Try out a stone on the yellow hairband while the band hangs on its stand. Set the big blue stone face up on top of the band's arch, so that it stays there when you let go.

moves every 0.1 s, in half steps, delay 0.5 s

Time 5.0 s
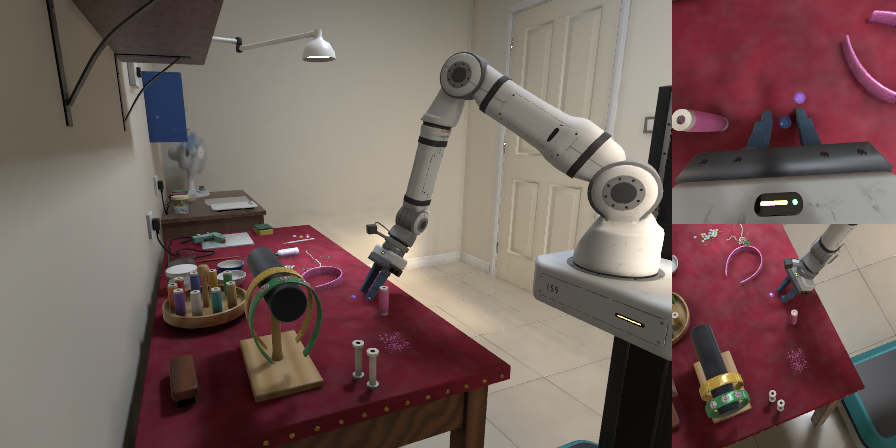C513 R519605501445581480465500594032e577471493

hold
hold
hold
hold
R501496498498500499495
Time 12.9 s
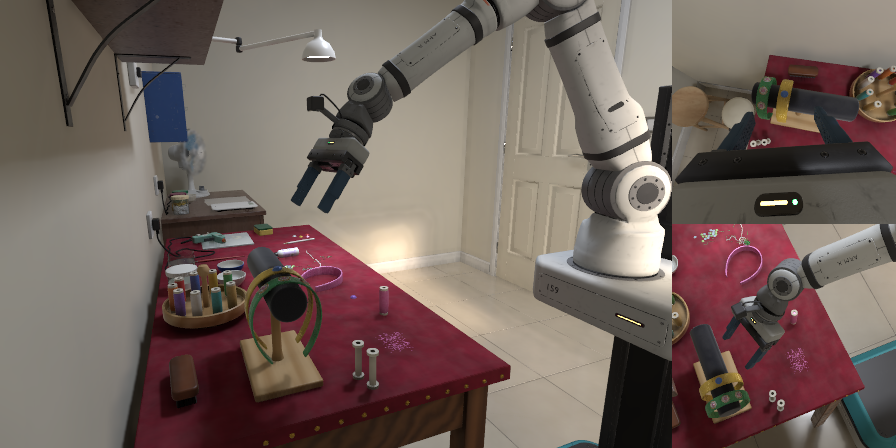C513 R488531424450579465442500582080e599440445

done
